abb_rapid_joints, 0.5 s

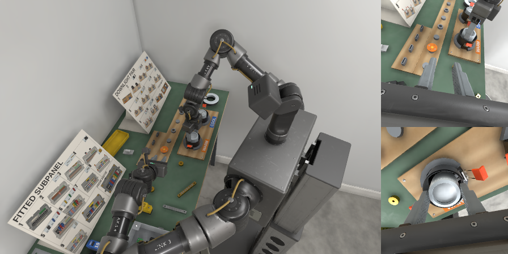R joints 120 8 -130 118 -46 11 -165, 444 -109 64, 0 1 -100, -3 -100 -1, 56. L joints 83 63 -84 136 -35 -5 -90, 449 145 160, 30 -78 -54, -93 -36 0, 30. Torso joints 707. Base. Camera 5 557 1024, 37 -55 -75, -84 -54 -2
T_ROB_R: MoveAbsJ [119.7,8.4,-130.3,118.0,-46.0,11.2,-165.1], vmax, fine, tool0;
T_ROB_R: g_MoveTo 55.7;
T_ROB_L: MoveAbsJ [82.7,62.8,-83.5,135.6,-35.2,-4.6,-89.9], vmax, fine, tool0;
T_ROB_L: g_MoveTo 29.9;
Set_torso [706.8];
Set_base [0.0,0.0,0.0];

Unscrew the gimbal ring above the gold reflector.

T_ROB_R: MoveAbsJ [119.7,8.2,-130.2,117.9,-46.2,11.2,-164.9], vmax, fine, tool0;
T_ROB_R: g_MoveTo 70.7;
